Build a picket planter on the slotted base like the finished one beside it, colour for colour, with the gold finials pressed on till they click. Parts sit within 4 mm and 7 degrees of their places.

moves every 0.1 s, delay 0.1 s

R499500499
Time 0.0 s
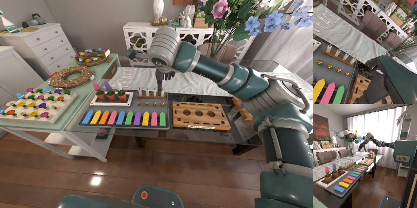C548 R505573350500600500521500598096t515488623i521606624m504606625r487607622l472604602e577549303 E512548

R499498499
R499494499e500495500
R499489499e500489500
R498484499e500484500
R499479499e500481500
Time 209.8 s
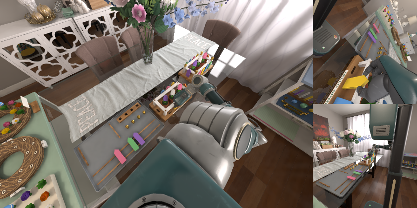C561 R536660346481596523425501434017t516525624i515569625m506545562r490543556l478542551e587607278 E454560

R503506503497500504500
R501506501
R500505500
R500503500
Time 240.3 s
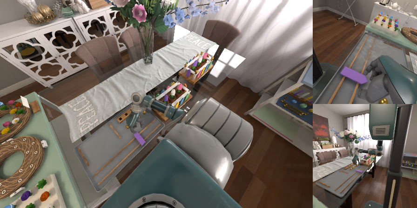C561 R466669301526593473428500430022t515521625i515573625m506544574r490540566l479539560e542628298 E454560

R483514489496500496500
R489510492497500498500
R495505496
hold
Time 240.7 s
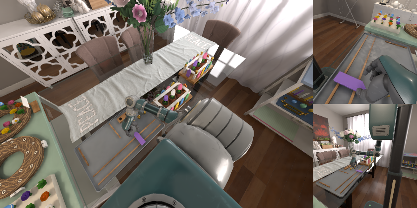C561 R461673298530590469428499430022t515521625i515573625m506544574r490540566l479539560e536629298 E454560

hold
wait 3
R501499499
hold
hold
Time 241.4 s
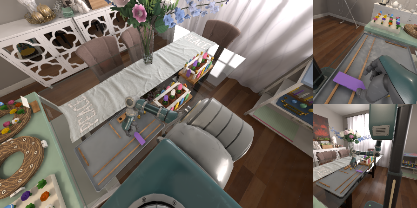C561 R462673298529590469428499430022t515521625i515573625m506544574r490540566l479539560e536629298 E454560

hold
R501511499501501500500
R502521499501502499500
R503523498501503499500
R502517499
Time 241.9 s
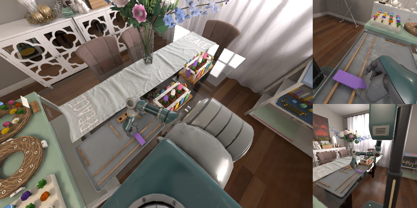C561 R462679298529590469427500432022t515521625i515573625m506544574r490540566l479539560e536629297 E454560

R502510499500501500500
hold
hold
hold
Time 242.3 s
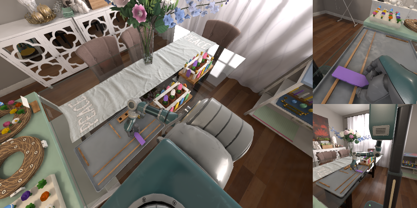C561 R462682299529590469426501433022t516521624i515573625m506544574r490540566l479539560e536630296 E454560

Rt499505500i500494500
hold
Ri500494500
Rt499501500i500498500
Rt499502499r500500499
Rm500500499l500500499
R501501497r500500498
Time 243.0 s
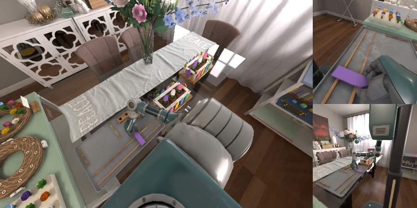C561 R462682299529590469426501433020t516522625i515569626m506544574r490540566l479539559e536630296 E454560

R501498497499500499500t499503500i500498499
R501494497498500498500
R501489497497500498500
R502486497497500498500
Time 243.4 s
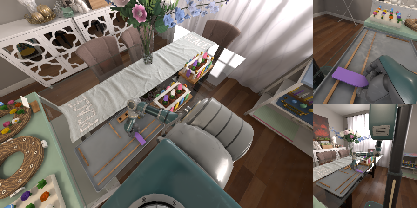C561 R463680298531589467426501433019t515522625i515569625m506544573r490540565l479539559e536629297 E454560

R504485495497500497500
R505484494497500497500
R505485493496500497500
R504487494497500497500
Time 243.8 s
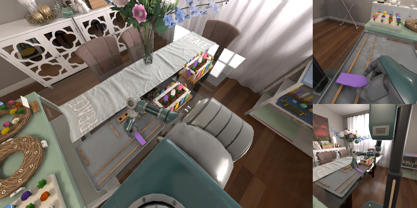C561 R465674296534587463426500433019t515523625i515569625m506544573r490540565l479539559e537629297 E454560

R503491495
R502494496499500499500
hold
hold
